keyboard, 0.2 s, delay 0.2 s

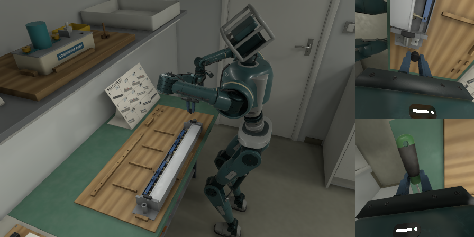R 135 894 1589, 5 100 -2, -39 0 -92, 26. L 53 867 1312, 0 100 0, -92 0 38, 20. Base. Camera 1828, -2 58 82, 100 3 0

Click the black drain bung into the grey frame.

R> a6 f6 s15 x26 L> a18 s51 x20
